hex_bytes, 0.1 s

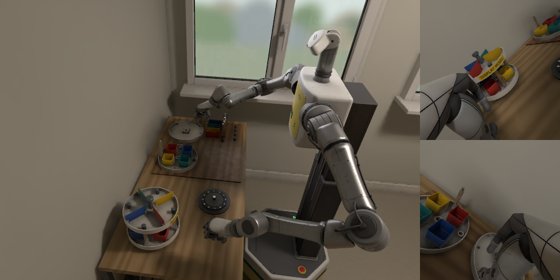R -30 945 1466, -3 100 0, -99 -3 12, 16, tips 15 28 134, 17 74 135, 6 47 80, -11 43 71. L 36 978 669, -20 98 8, 90 21 -38, 12, tips 16 -31 122, 18 -72 124, 7 -47 80, -11 -43 71. Base. Camera 1129, 1 59 80, 100 -2 0

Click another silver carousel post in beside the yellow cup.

74870D7FD80F7FF800DA6800800800800800800800800800800800800800800800800800800E2E800800800800800800800800800800800800800800800
